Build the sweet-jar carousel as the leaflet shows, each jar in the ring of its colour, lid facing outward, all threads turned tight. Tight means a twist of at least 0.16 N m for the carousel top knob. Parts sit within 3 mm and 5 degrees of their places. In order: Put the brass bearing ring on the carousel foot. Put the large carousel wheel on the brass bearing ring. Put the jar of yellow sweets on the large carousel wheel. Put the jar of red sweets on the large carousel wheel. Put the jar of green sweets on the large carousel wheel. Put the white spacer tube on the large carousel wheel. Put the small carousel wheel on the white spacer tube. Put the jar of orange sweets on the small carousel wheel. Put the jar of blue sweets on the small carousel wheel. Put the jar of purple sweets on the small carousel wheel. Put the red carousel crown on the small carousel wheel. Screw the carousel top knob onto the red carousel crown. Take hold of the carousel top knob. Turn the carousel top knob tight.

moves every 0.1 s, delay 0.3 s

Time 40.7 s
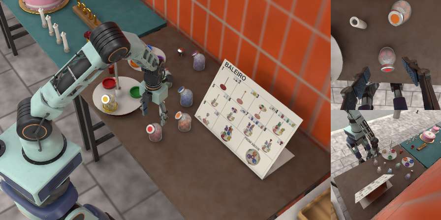C548 R487827533500600500581500442080e460690484

R501532500e513520511
R501531500e512520510
R500526500e509517510
R499519500
R500512500
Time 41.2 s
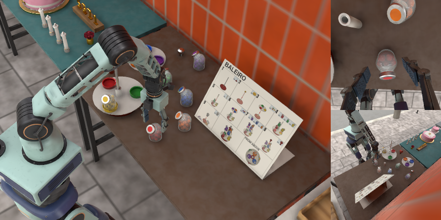C548 R488839533500600499581500441080e465698489

hold
hold
hold
R500500499500500500464
hold
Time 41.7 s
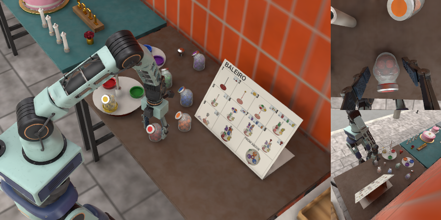C548 R488849533500600499581500441080e468704492

R500500500
hold
hold
hold
hold
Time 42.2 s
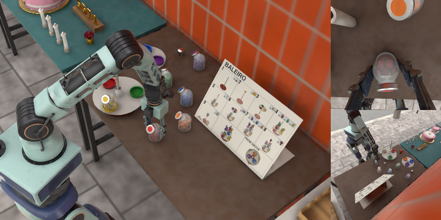C548 R488849532500600499581500441055e468704492

hold
R500486500
R500473500500501500500
R497468502500503500500
R491470504500507500500
R481467510500512500500
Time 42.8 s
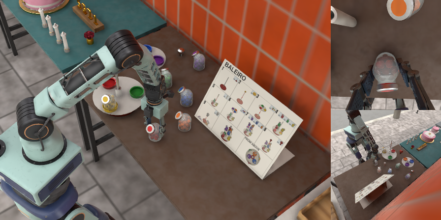C548 R488847533500600499581500441054e467702491

R471461515500517500500
R466458518499521500500
R463458519499523501500e465472503
R461460520500525501500e465475501
R459462521500527501500
